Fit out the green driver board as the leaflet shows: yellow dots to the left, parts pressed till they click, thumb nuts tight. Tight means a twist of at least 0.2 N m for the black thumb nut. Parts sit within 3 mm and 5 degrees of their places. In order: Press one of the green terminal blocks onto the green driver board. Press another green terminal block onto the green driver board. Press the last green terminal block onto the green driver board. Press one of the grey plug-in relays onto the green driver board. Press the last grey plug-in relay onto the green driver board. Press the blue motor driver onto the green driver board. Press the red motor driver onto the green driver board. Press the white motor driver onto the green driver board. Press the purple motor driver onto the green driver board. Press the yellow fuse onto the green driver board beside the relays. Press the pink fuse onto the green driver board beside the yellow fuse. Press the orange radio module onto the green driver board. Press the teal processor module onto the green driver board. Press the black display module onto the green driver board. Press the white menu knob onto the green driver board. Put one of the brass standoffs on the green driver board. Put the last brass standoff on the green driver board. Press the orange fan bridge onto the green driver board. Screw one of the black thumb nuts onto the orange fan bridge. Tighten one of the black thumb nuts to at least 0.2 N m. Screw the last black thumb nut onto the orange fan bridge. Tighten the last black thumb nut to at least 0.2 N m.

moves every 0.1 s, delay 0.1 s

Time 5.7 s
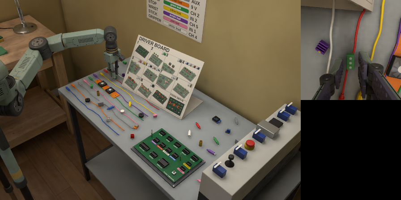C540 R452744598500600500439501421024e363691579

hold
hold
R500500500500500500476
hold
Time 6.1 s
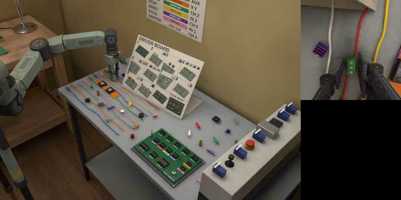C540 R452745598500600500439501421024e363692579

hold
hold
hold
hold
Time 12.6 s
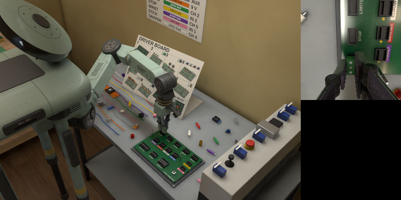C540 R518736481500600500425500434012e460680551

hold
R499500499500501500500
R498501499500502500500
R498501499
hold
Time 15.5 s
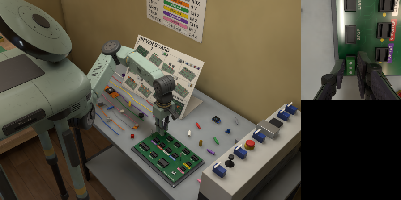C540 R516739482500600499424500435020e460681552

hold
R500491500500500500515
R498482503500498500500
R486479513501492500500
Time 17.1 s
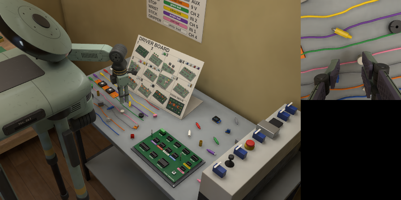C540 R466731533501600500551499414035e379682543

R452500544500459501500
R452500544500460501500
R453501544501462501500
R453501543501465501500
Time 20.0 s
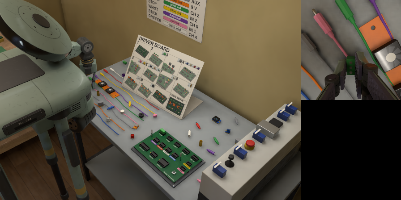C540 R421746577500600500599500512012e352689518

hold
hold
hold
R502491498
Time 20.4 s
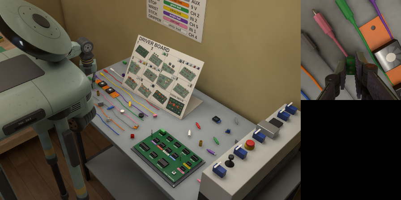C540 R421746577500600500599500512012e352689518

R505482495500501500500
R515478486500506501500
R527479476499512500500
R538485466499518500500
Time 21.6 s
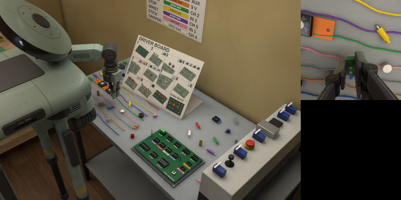C540 R462734536499600501569501427012e375681540

R546498458499537499500
R547498458499538499500
R547498459499537499500
R547498458499537499500
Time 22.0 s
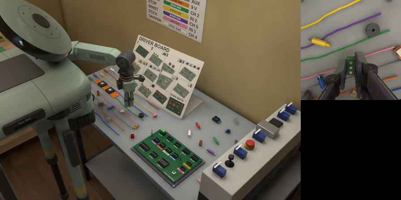C540 R478733519499600501527501404012e394679550

R547498458500536499500
R547498457500535499500
R547497458499533499500
R548497457499532499500e577501497
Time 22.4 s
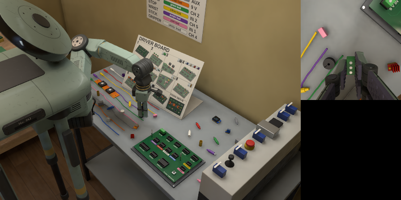C540 R499732498499600501468500405012e435675556

R546498459499529499500
R544499460499526499500
R541501463500521499500
R531506472500515499500
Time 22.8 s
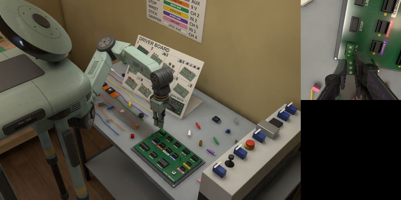C540 R517731479499600500432499426012e464675548

R521510482500508499500
R512511491499504499500
R505510496
hold
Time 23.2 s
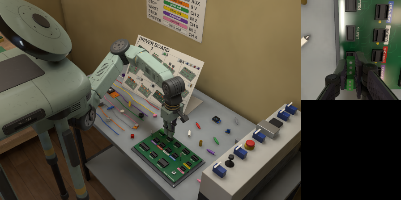C540 R525735472500600500425500434012e471677545

R500502500
hold
hold
R499503502
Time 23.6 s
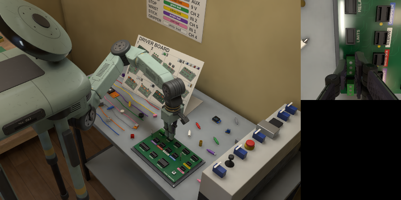C540 R525736472500600500424500435012e472678545

R498506503
R498507503500501500500
R498507502
R499507501
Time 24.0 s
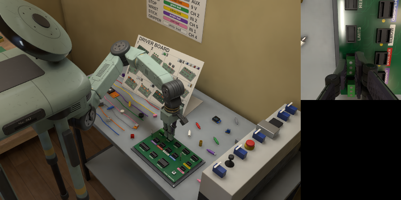C540 R524739473500600500424500435012e471679546

R500508500
R501508500
R501510500
R501511500
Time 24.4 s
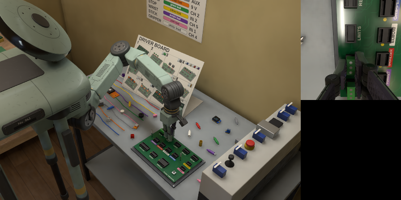C540 R524740473500600500424500435012e471680546

R501511500
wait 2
R501505500
R501500500
R501498500
hold
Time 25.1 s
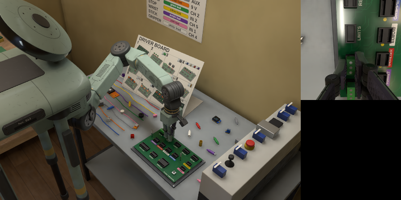C540 R524740473500600500424500435012e471680546

hold
R501498500500500500510
R501498500500500500508
hold
hold
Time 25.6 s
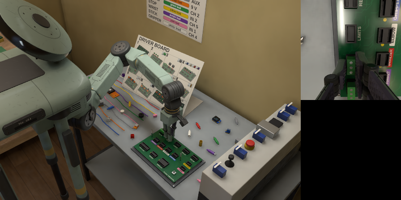C540 R524740473500600500424499435017e471679546

hold
hold
R500491500500500500515
R498480502500499500500
R492470511500495500500
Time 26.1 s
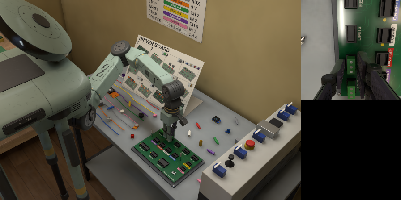C540 R524738473500600500424500435020e471679546

R484468523500491500500
R475478537500485500500
R467492548500479500500
R464500552500474500500e435506516
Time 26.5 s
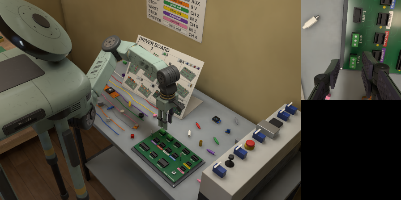C540 R518727483500600500433500426035e458674550

R463502553500472501500
R463502554500470501500
R463501553501469501500
R463501553501467501500
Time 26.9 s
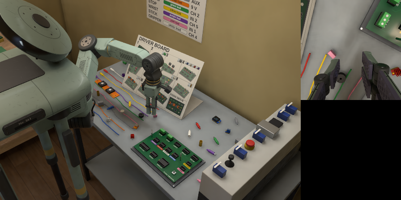C540 R504727506501600499468500405035e429677557

R464501553500466501500
R464502553500464501500
R463502553501464501500
R462501554501463501500
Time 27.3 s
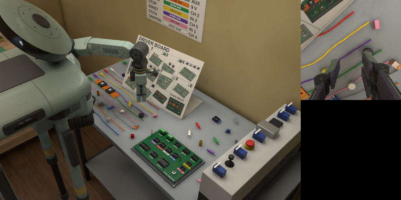C540 R489727529501600499518499402035e403678553

R464501553500463500500
R463501554500462500500
R464501553501462501500
R464501553501462501500
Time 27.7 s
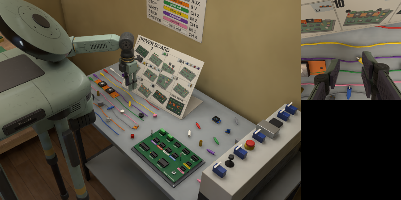C540 R473728556501600499573499431035e382678544

R464501553501463501500e486499489
R463501555501463501500
R465501554501464501500
R468501555501466500500
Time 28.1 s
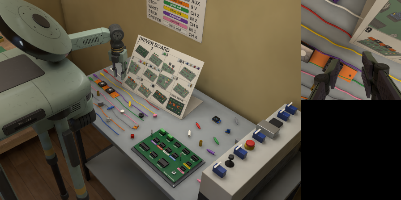C540 R460728577500600499596500474035e378678541

R472502558501467500500
R479503561501467501500
R490503562501469501500
R506503561501471501500
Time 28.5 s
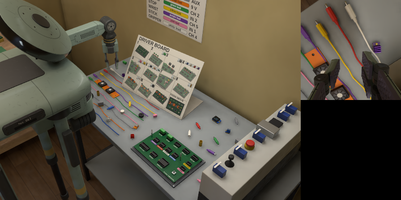C540 R448729602500600499597500524035e381677543

R519505559501474501500
R528506556502477501500
R531508549502480501500
R526512535502486501500
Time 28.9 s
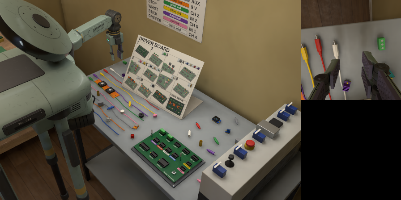C540 R455730627500600498580501560035e404681555

R518517522502492500500
R510515511
R505511504
R503505501
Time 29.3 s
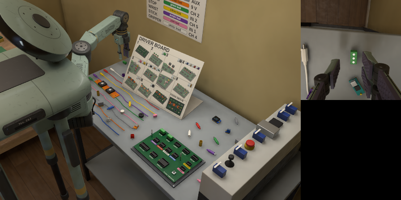C540 R462736637500600499570501571035e419686559

hold
hold
hold
R502508501500502500489
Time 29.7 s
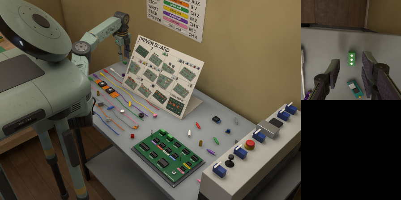C540 R463738638500600500571500571035e419687559

R502516501500503500500
R502520500
R500517500
R500510500
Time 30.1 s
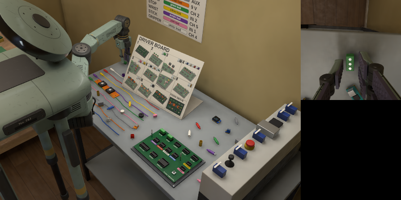C540 R464744638500600500573500569024e419689560

hold
hold
R500500500500500500476
hold
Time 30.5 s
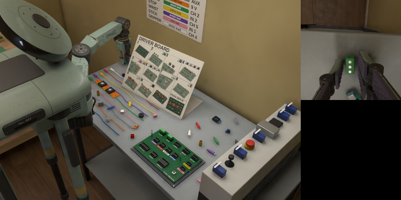C540 R464746638500600500572500569024e418690560

hold
hold
hold
hold
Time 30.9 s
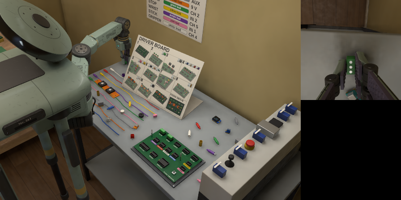C540 R464746638500600500572500569012e418690560

hold
hold
hold
hold
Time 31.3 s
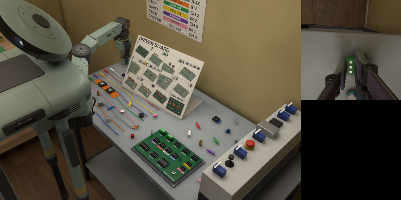C540 R464746638500600500572500569012e418690560

R500491500
R499480498500501500500
R499469489500503500500
R498465477500507500500
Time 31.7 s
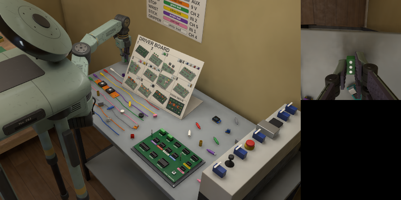C540 R464738636500600500574500567012e417686559

R497474461500513500500
R495488447499518500500
R495496439499522500500
R495499438498524499500
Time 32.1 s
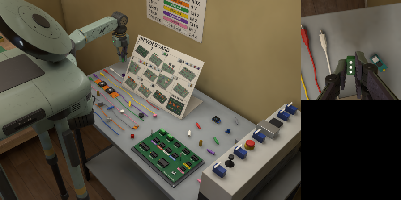C540 R461731619500600502586499551012e402679554

R496500436498527500500e460498478
R498500436498529500500
R503500436498531500500
R508500438498531500500
